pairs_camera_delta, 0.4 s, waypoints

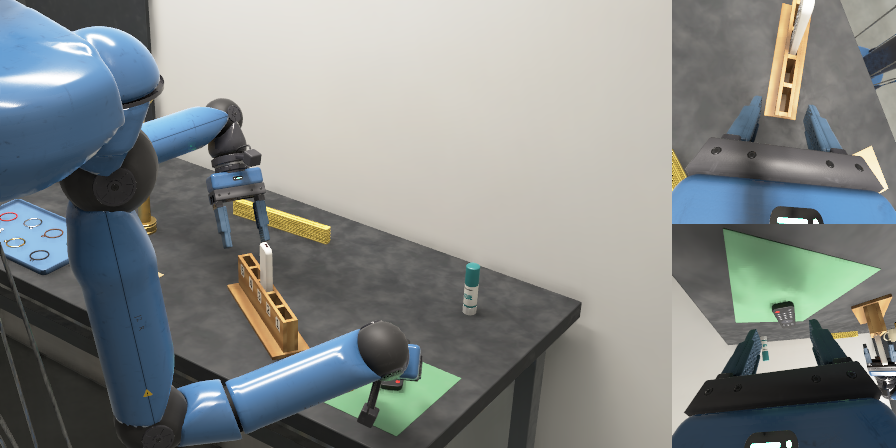R 86 224 1743, 11 24 97, -99 -9 13, 68. L -164 26 2031, 20 98 -7, -92 16 -35, 60. Camera 1073, 2 -88 -47

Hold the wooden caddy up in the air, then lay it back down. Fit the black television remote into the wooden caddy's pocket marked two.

R: position x=+0 y=+5 z=+3 | L: position x=-1 y=+7 z=+3
